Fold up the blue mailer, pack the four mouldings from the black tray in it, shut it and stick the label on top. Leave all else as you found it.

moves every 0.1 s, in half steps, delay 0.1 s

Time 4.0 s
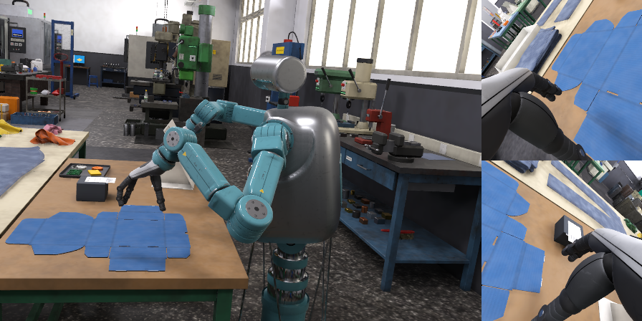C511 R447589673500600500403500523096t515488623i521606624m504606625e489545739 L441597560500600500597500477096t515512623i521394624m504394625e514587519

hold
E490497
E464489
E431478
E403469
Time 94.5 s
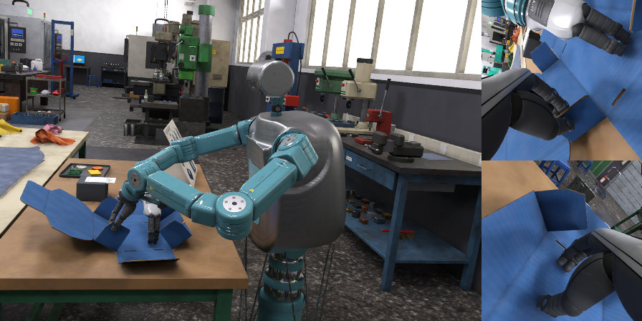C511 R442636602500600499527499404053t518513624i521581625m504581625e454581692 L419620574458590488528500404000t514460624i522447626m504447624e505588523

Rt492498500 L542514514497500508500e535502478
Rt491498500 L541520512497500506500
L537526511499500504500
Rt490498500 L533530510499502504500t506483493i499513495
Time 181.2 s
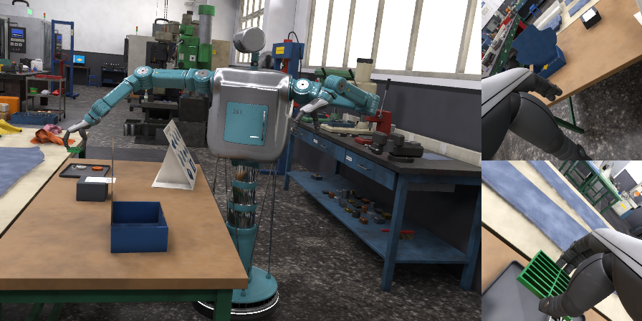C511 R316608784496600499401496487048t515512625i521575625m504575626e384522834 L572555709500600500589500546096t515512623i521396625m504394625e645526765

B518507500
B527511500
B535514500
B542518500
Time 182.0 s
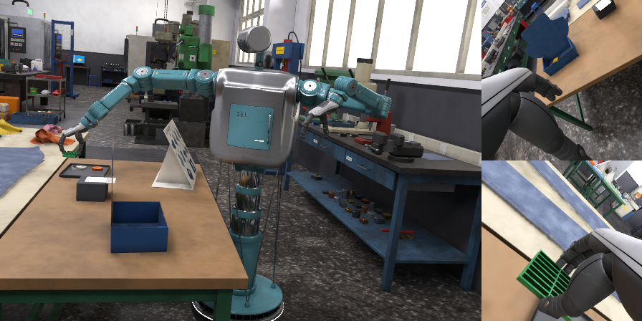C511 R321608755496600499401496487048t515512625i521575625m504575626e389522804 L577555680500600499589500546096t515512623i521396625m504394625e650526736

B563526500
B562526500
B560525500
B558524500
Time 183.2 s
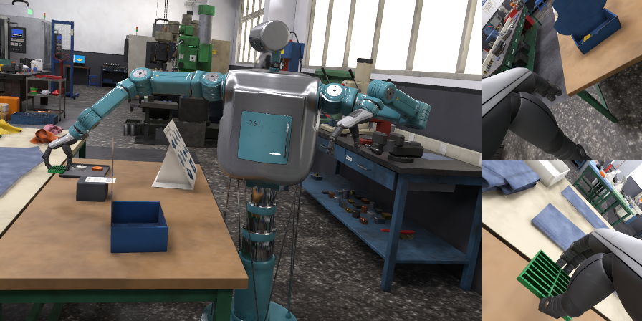C511 R333608687496600499401496487048t515512625i521575625m504575626e401522737 L589555612500600500589500546096t515512623i521396625m504394625e662526668

hold
hold
hold
hold
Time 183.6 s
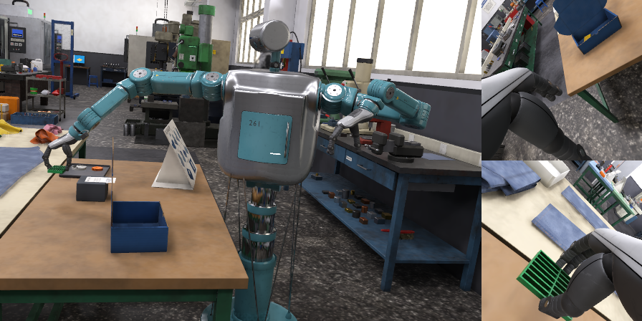C511 R333608687496600499401496487048t515512625i521575625m504575626e401522737 L589555612500600500589500546096t515512623i521396625m504394625e662526668

hold
R544500493500484500500
R591502484500468500500
R612502482500460500500
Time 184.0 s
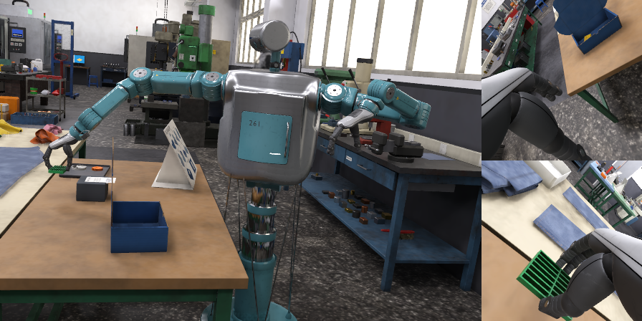C511 R336608686496600499402496483048t515512625i521575625m504575626e401521738 L589555612500600500589500546096t515512623i521396625m504394625e662526668

R612502482500460500500
R610504482500460498500t500520497m501492498
R610504482500460498500
R610504482500460498500
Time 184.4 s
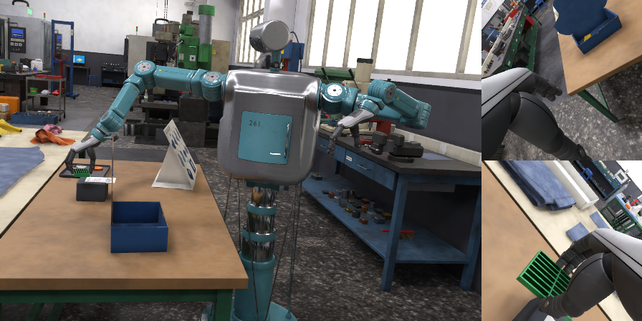C511 R359608682496600498411496455048t515512624i521575625m504575626e403514746 L589555612500600500589500546096t515512623i521396625m504394625e662526668

R610502482500462498500
R610502482500462498500
R610504482500460498500
R605504477500460498500
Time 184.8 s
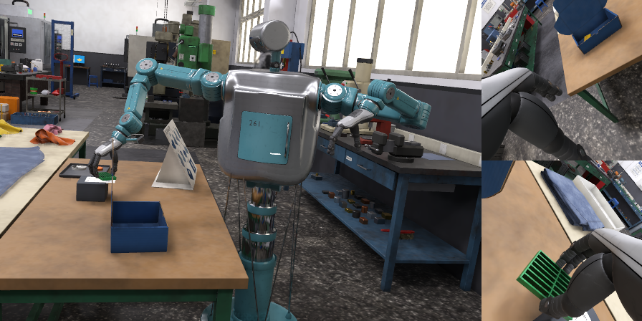C511 R383609678497600497427496432048t514512624i521575625m504575626e404512750 L589555612500600500589500546096t515512623i521396625m504394625e662526668

R598502469500460500500
R587502455500460500500
R578502440500462498500
R566502428500462498500
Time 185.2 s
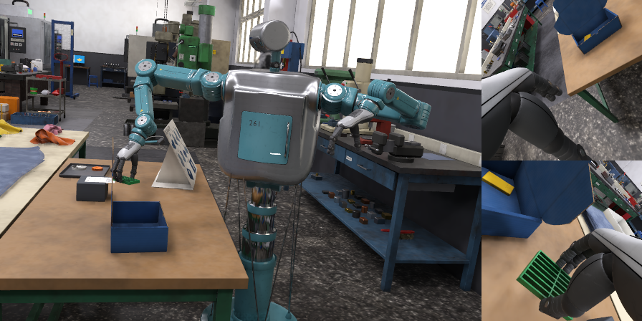C511 R404609671497600497450496413048t514512624i521575625m504575626e403514747 L589555612500600500589500546096t515512623i521396625m504394625e662526668

R556502418500460498500t502520497
R548502406498460500500
R543502399498460500500
R540502396500462500500
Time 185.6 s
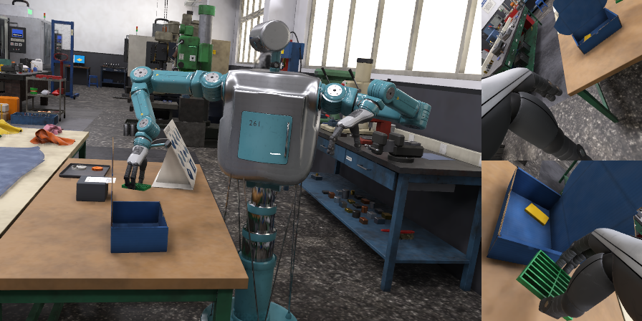C511 R415610657499600497473497404048t514512624i521575625m504575626e401522736 L589555612500600500589500546096t515512623i521396625m504394625e662526668

R540500398500462500500e501540418
R540502398500460500500
R537508399498460502500
R534524405500460500500
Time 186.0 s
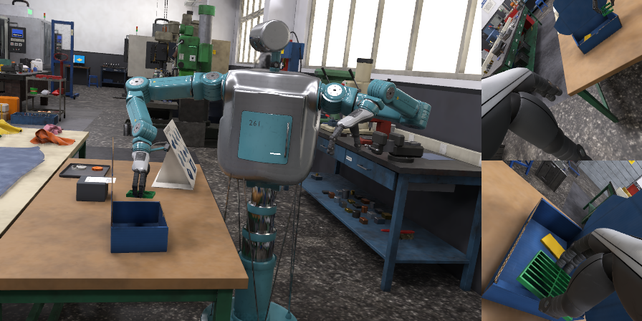C511 R425610632501600497505497400048t515512624i521575625m504575626e401532719 L589555612500600500589500546096t515512623i521396625m504394625e662526668

R529536410500462500500
R521552429498470500500
R514568452498480502500
R506578479500490502500
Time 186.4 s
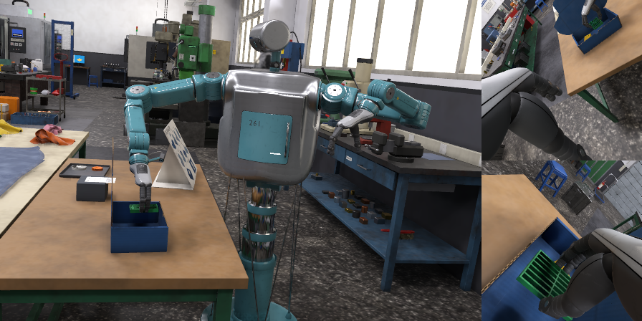C511 R432618613502600497531497405048t515512624i521575625m504575626e406538699 L589555612500600500589500546096t515512623i521396625m504394625e662526668

R501578494
R498564502
R500544502498500500500e513520488
R500522500e506508493
